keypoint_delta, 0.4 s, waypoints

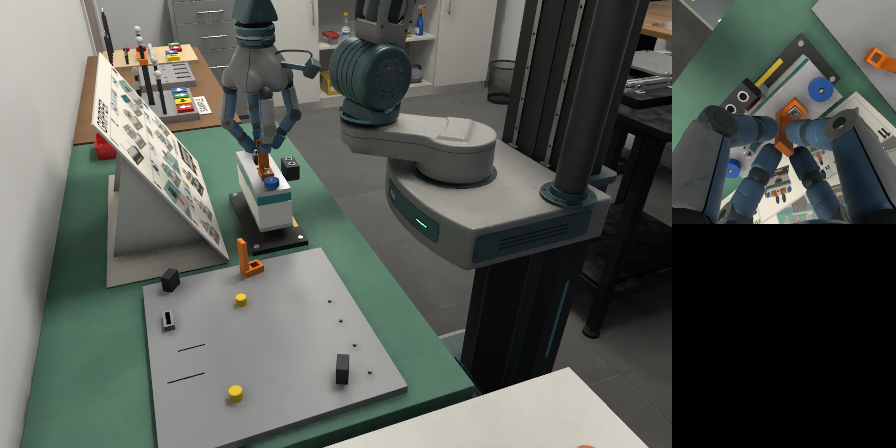R -127 340 818, -2 100 1, -94 -2 -34, 22, tips 0 -20 157, 16 0 156, 0 21 157, -16 0 157. Base. Camera 1359, 0 53 85, 100 1 0

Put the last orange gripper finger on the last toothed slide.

R500492500496499498504499502t500501500i505500501m500500500r496500500 B500500500
